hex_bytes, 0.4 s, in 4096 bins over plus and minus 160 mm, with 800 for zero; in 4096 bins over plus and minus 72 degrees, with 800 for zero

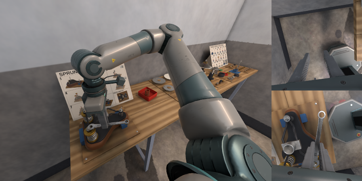R -130 351 260, 0 100 0, 15 0 -99, 13. L -520 303 123, 0 100 0, 86 0 51, 44. Base. Head -38 35. Camera 487, 0 57 82, 100 0 0

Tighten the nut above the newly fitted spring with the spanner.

7BB84480380480386DFFF8007FC801800800800A77800800800800800
